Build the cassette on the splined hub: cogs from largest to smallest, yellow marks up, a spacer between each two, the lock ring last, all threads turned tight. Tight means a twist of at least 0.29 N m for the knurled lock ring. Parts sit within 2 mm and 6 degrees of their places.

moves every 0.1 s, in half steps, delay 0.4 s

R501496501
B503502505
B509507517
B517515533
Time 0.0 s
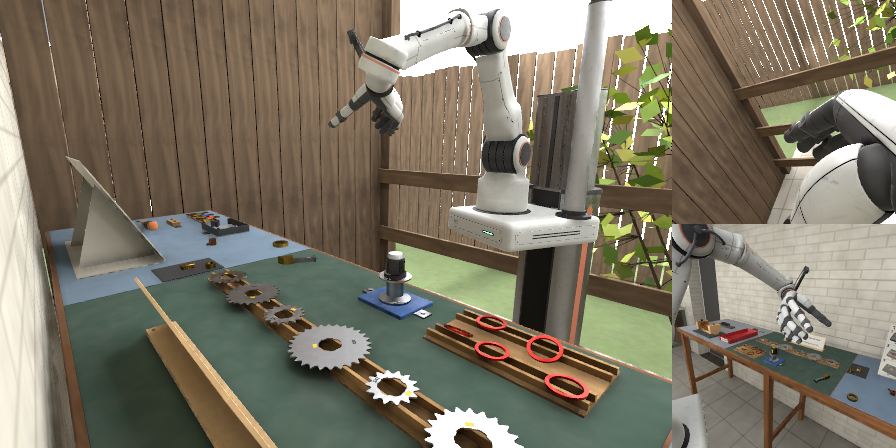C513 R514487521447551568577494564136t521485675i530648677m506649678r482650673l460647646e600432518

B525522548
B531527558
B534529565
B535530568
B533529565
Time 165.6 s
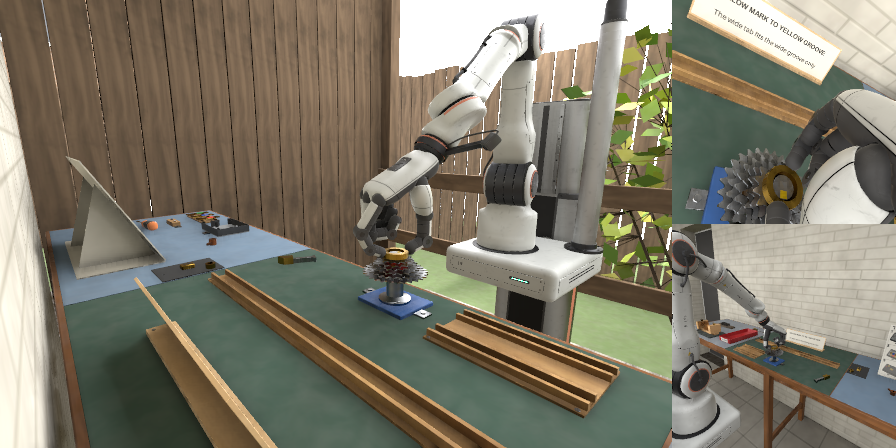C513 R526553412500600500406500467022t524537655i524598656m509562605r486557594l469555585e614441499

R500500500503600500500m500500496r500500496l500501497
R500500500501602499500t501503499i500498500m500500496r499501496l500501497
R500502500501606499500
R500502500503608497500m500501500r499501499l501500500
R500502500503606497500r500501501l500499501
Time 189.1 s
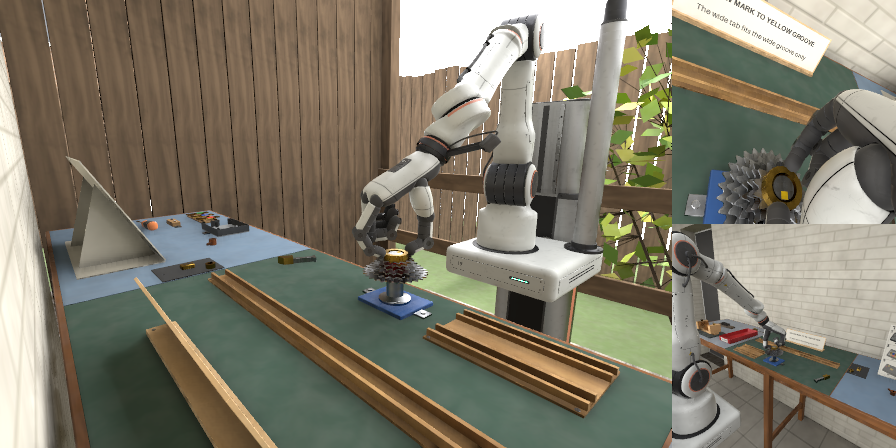C513 R526553412500600500402500479021t523537654i524595656m509562603r486557592l470556583e613441497

R501498501503566500500t504517494m500500496r500501496l500501497
R501498501501556499500
R501498501501552499500t505517494m500501496r499501496l500501497
R501498501501554499500
R501498501501554499500
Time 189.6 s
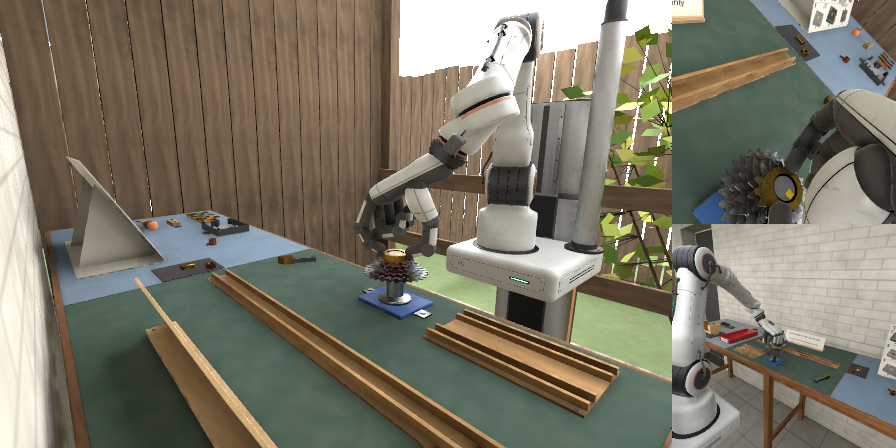C513 R526553411500600499417500556020t521537655i524595656m509561596r486557586l470557577e604445479

R500498500501554499500t506517494i502485494m500502498r500502498l500501499
R500498500500552500500
R501498501500554500500
R501498501500552497500
R500498500500542497500
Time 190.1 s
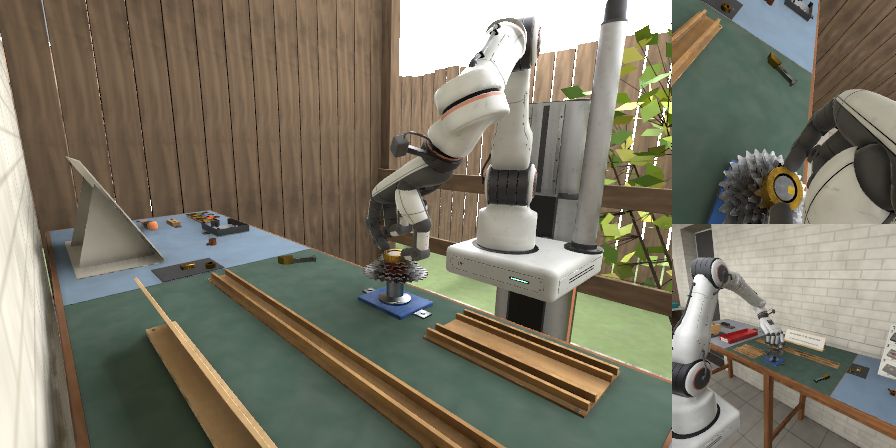C513 R526553411500600500455500589020t520537655i524595656m509563590r486559581l469559573e596451467

R501498501499530499500
R503498500500522500500
R503498500500520500500t508517494r499501500
R503498500499520499500
R503500500500520497500
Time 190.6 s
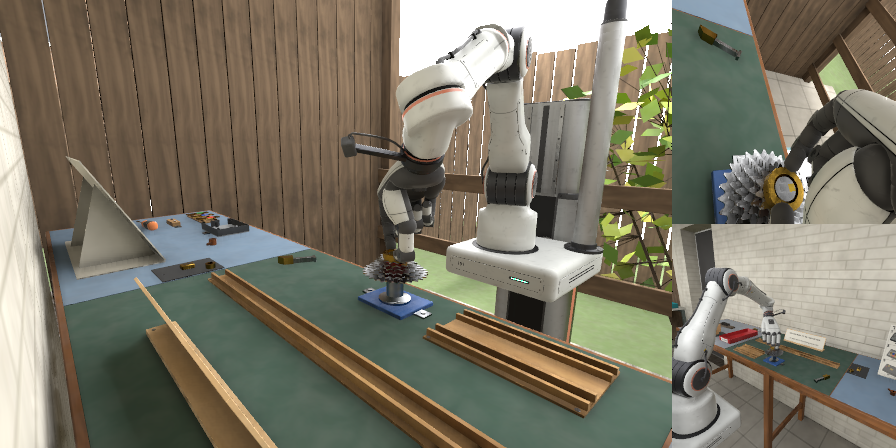C513 R526553411500600500499500600021t519538654i524596657m509564589r486560579l469560572e588458460

R503500500501518499500
R503498500500516500500t509516494
R501496501500500500500
hold
hold
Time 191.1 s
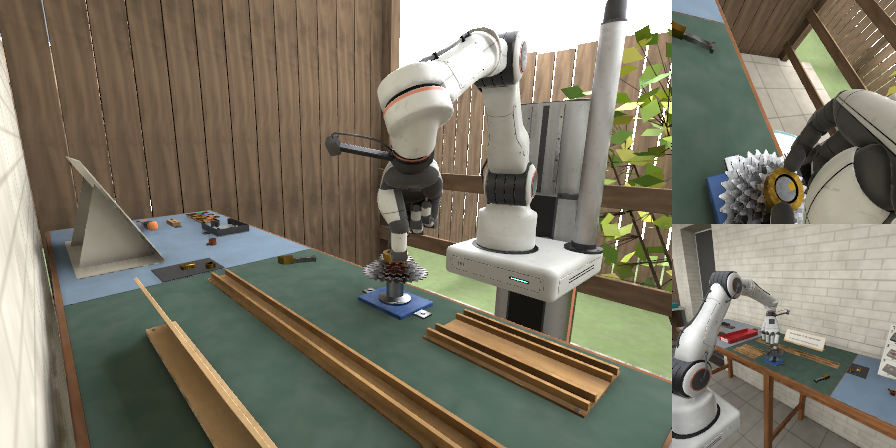C513 R526553411500600500516500599021t519538654i524596657m509564589r485561580l469560572e585460458

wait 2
Rt508515495i502485494
Rt504507498i501493497
Rt500499500i500500501
Ri500501500
Rt500498500i500502500
Rt499497500i499502499
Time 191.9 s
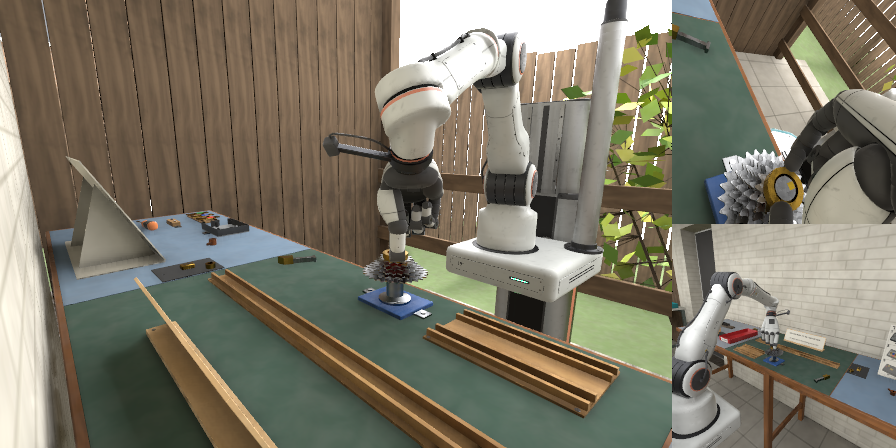C513 R526553411500600500517500598021t521538654i524596657m509564589r485561580l469560572e584461458

Rt499496500i499503500
Rt499498500
Rt501499500i500502500m500499503r500499502l500499502
Rt502499500m500499508r500498506l500500504
Rt503499500i500500499m500499508r501498505l500498505
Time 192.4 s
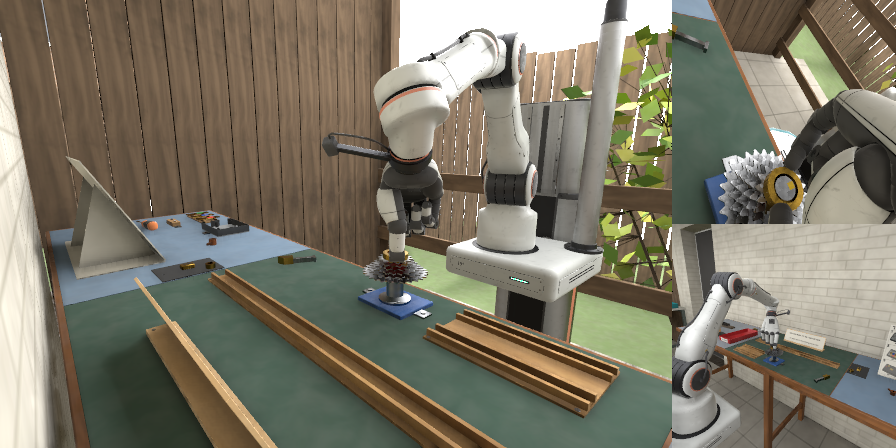C513 R526553411500600501518499598025t520536654i524599657m509564589r485561580l469560572e584461458

Rm500500509r501498509l501497508
Rt501500501m500499508r500499507
Rm500499507r500499506l501500504
Rl501500502
Rr500500502l501500502
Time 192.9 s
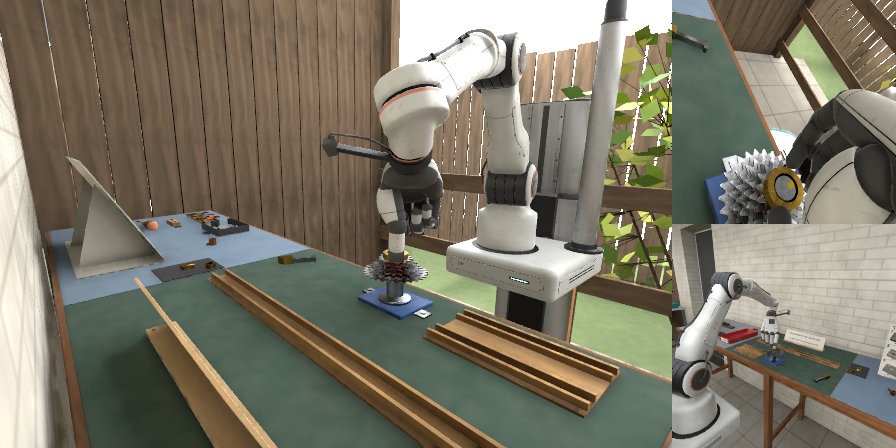C513 R526553411500600501518499598028t522533654i523601656m509563597r486559585l468558577e584461458

R500496503t501498500i500501501
R500492503t501500500i500500501l500499501
R500484503t499497503i499502503
R500472503499500501500t499499502i499500500
R504460507493500507500t497497505i499504506
R513452513485500516500t499498504i499502503
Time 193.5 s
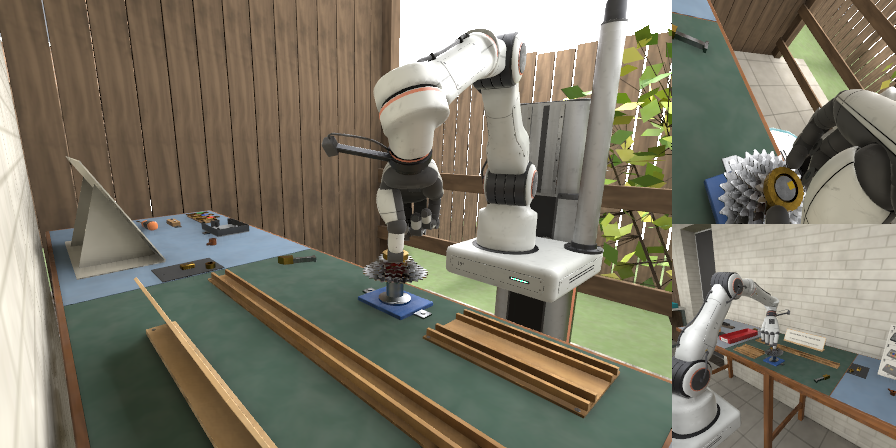C513 R526553411500600501518499598027t523533655i523601656m509562605r486557593l470556584e584461458

R517448517478500523500t498497506i499505508
R517446520476500524500t500498505i500501503
R517448520476500524500t498497507i500502507
R517450517476500524500t500498505i500501504
R517454517476500524500t500498504i499503506
